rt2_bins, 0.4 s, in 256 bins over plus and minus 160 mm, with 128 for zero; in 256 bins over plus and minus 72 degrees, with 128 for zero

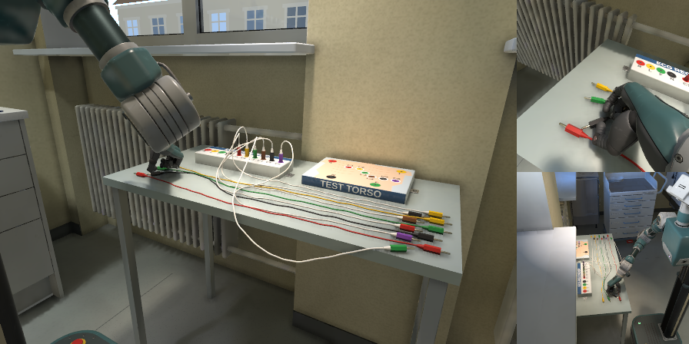R 391 -38 16, -4 43 -90, 99 10 1, 9, tips 17 29 106, 18 64 108, 7 43 74, -9 41 66, -21 39 60. Base. Camera -287 -780 338, 82 47 -32, 49 -87 1

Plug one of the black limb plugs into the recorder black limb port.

0 127 129 128 127 128 145 231 128 128 128 128 128 128 128 128 128 128 128 128 128 128 128 128 128 128
